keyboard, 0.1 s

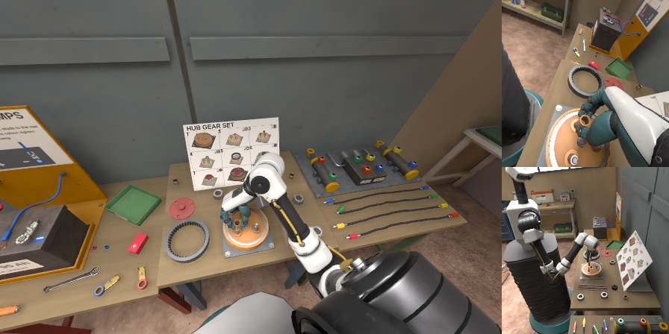R -21 558 284, 10 97 -24, -99 12 4, 15, tips 15 31 124, 23 59 125, 6 62 125, -10 43 56, -22 42 51. Base. Camera 648, 3 72 69, 100 -4 0

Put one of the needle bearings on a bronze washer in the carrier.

> d1 f3 w1 x14 thumb 1 2 -1 index 0 -1 0 middle -1 -1 0
